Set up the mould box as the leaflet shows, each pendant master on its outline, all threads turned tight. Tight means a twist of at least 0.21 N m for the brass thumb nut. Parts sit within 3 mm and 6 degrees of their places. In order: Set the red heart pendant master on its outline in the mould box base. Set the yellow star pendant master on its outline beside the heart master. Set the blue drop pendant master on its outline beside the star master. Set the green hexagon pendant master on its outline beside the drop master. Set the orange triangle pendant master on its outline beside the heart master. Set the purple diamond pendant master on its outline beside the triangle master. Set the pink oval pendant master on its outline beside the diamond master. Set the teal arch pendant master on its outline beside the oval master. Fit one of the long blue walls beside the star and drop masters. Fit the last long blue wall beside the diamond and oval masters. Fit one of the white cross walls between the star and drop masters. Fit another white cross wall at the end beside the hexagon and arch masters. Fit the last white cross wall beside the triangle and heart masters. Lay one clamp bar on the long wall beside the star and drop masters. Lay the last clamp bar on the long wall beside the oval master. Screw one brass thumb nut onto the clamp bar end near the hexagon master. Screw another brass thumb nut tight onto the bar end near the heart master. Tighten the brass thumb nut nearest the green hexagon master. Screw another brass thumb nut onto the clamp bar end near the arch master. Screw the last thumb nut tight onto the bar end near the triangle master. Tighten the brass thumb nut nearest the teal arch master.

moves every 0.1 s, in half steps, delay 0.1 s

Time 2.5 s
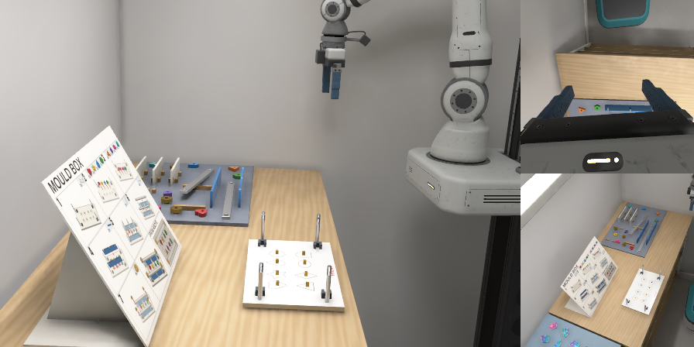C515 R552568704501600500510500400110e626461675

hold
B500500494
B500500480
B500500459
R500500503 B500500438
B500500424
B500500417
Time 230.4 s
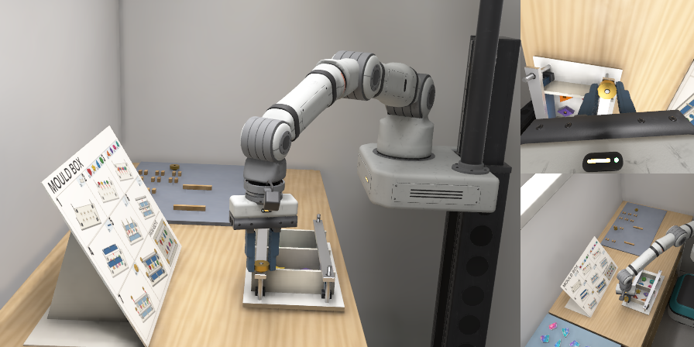C515 R503619517500600501400500500027e550541594

R500498497499576502500
R500498497499532502500
hold
hold
R498498499500454500510
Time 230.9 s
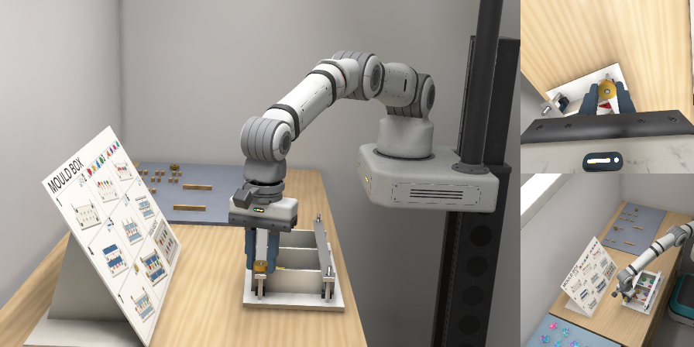C515 R503619517500600501406500533027e550540594

R498498499500406500508
R500498497499378502500
R500500500500376500500
R502500501500378500500
R500500500500378500500
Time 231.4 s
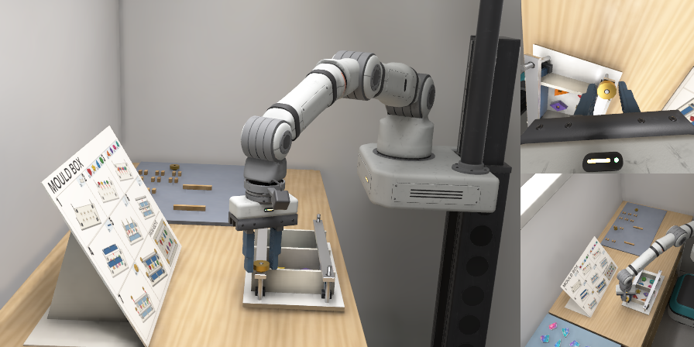C515 R503619517500600501411500454035e551540594

R500500500500378500500
R500500500500378500500
R500500500500378500500
R500498500500378500500
R500498500500378500500
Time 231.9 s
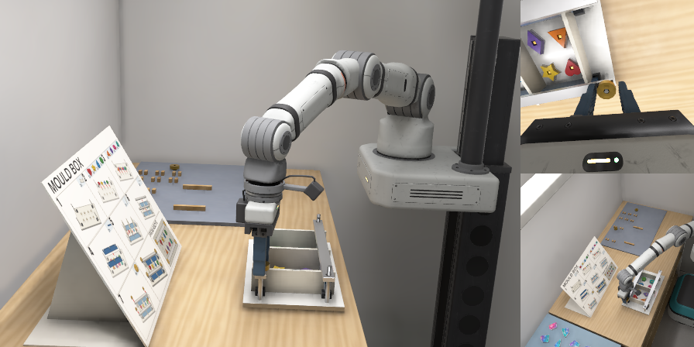C515 R503619516500600500506500400035e551540594

R500500500500378500500
R500500500500378500500
R502500501500378500500
R502498501500378500500
R500500500500378500500
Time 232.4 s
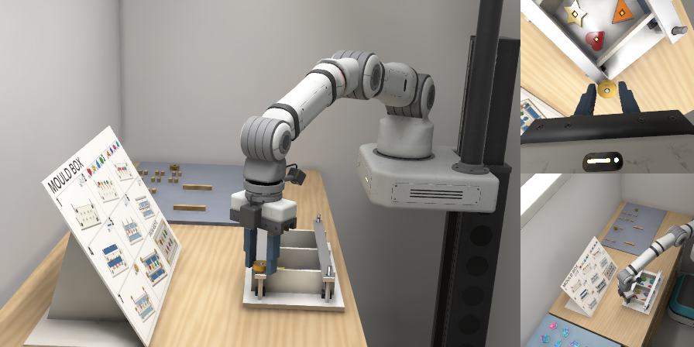C515 R503619517500600500584500446035e550540594

R500498500502378501500
R500500500502378501500
R500500500500378500500
R500500500500378500500
R500500500500378500500
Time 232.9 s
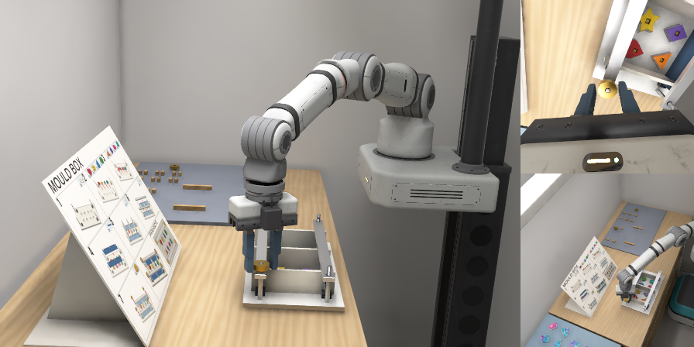C515 R503619516500600501583500555035e550540594

R502500501500378500500
R502500501500378500500
R500500500500394500489
R500498500500472500500
R500500500500558500500
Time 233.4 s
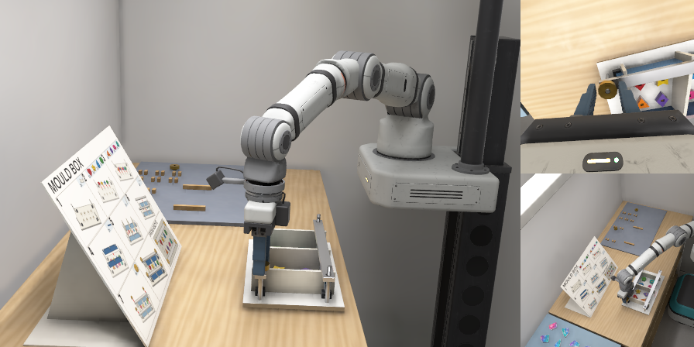C515 R503619516500600501513499599035e551540594

R500500500500610500500
R498500499499622502500
R498500499499622502500
R498500499500622500494
R498500499500622500500
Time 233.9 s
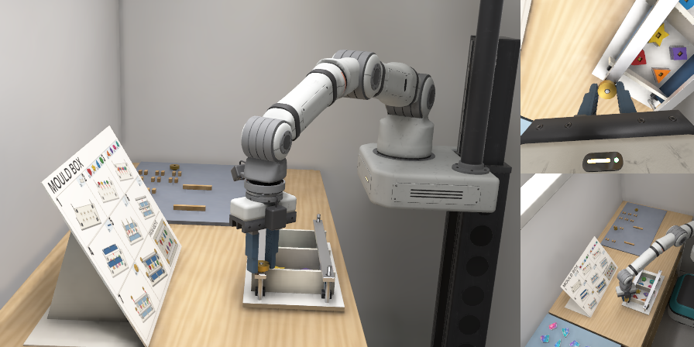C515 R503619517500600501591500541028e551540594

R498498499500622500500
R500498500499622502500
R500498500500622500500
R500498500500622500500
R500498500500622500500
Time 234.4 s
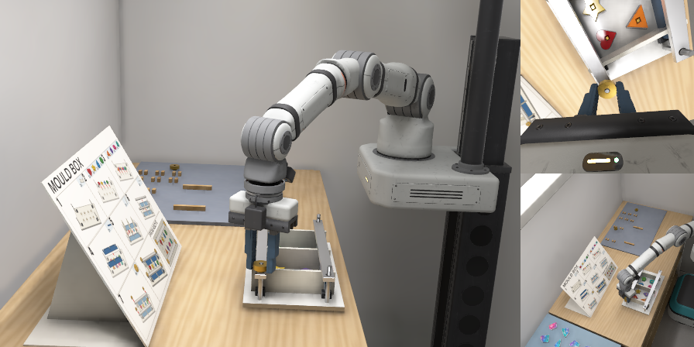C515 R503619517500600501581501441027e551540594

R500498500500622500500
R500498500500622500500
R500498500500622500500
R501498498500622500500
R501498498500622500500
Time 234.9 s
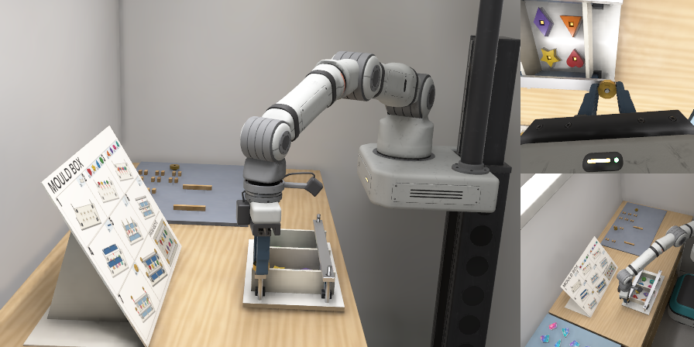C515 R503619517500600501490501401027e550540594

R501498498500622500500
R501498498500622500500
R501498498500624500500
R500498497500624500500
R500498497499622502500
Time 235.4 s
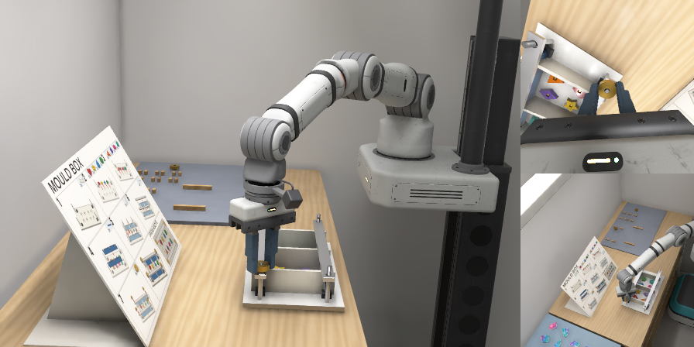C515 R503619517500600501408501460027e550541594

R500498497499622502500
R500498497499614502500
R500498497500576500500
hold
hold
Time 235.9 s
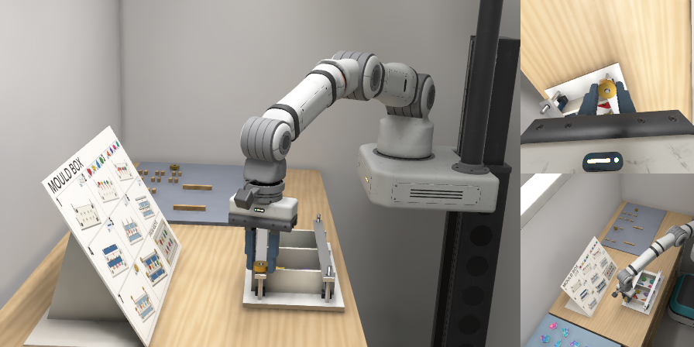C515 R504619517500600501405500533027e550540594

R500498497499500502500
hold
hold
hold
R500498497500452500510
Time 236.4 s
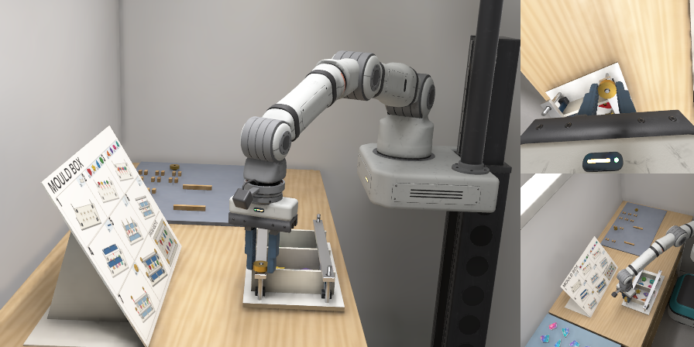C515 R504619517500600501406500534027e551540594

R500498497500406500508
R500498497499378502500
R498498499497376500500
R500500500500376500500
R500500500500378500500
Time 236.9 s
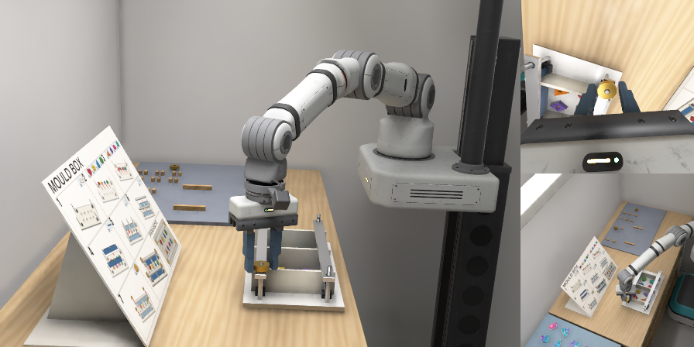C515 R503619517500600500411500454035e551540594

R500500500500378500500
R500498500500378500500
R499498502500378500500
R500500500500378500500
R500500500500378500500
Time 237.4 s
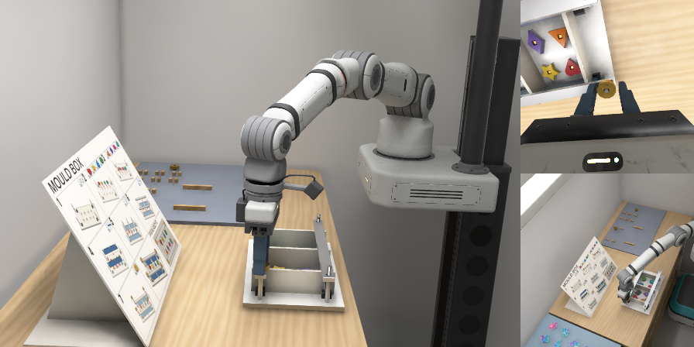C515 R503619516500600500506500400035e550540594

R500500500500378500500
R502500501502378501500
R502500501502378501500
R500498500500378500500
R500500500500378500500
